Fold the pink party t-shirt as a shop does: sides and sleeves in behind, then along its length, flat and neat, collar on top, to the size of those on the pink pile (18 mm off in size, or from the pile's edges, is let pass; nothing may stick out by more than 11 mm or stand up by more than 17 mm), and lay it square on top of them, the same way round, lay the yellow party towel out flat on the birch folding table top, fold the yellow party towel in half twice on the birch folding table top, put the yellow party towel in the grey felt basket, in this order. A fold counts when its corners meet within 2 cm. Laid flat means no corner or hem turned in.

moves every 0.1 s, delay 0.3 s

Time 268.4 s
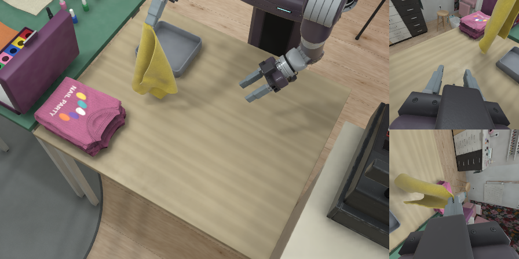C561 R468729459461560430471420447002e503629515 L539779436418550473476512596050e576682435

R519486479500497499500 L500498500503503508500
R519486482500497499500
R518487483500497499500 L500499501500500501500
R518489484500497500500
R513492489
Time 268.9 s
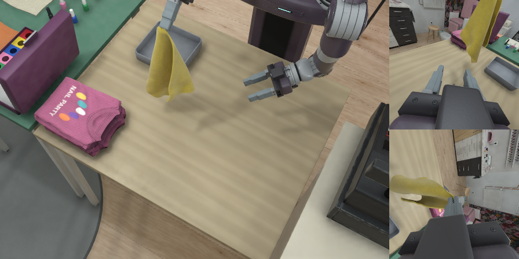C561 R479722448465561429474421445002e514625519 L540778437408534483482500598050e590691431

R506496495
hold
hold
hold
hold
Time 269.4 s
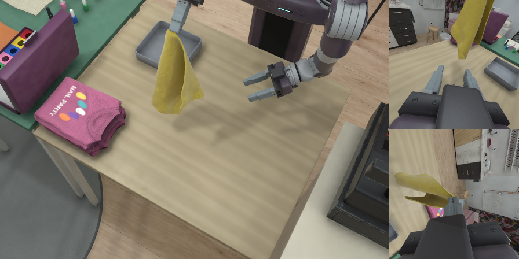C561 R485718442467561428475421444002e517624520 L540778437408534482481500598050e590692431

hold
L500499501
R500499502 L499499501
hold
hold
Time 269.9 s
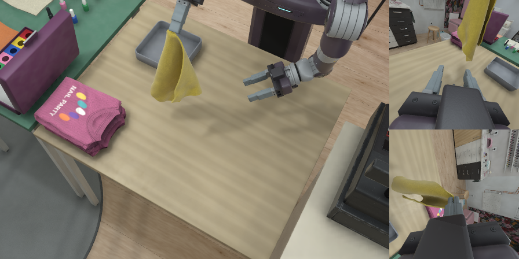C561 R485718442467561428475421444002e517624520 L540778437408534482481500598050e590692431

R500500501
hold
hold
hold
hold
